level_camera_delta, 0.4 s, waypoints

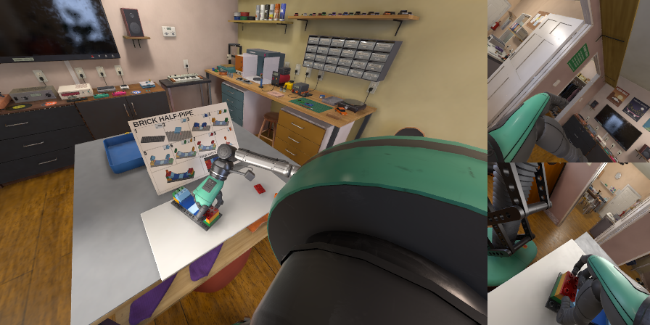R -93 510 359, -3 100 -2, -60 -3 -80, 26, tips 16 19 106, 16 77 106, 6 45 63, -10 43 56, -21 42 51. L -484 129 -273, -31 2 95, 93 22 30, 96, tips 15 12 123, 21 -106 124, 4 -106 125, -13 -107 122, -28 -104 102. Base. Head -51 36. Camera 554, 2 62 79, 100 -4 0

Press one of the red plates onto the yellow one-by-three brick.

R500502501502500497498t499499500i500500501m500500500r500500500l500500500 L499500502500500500500 B500500500
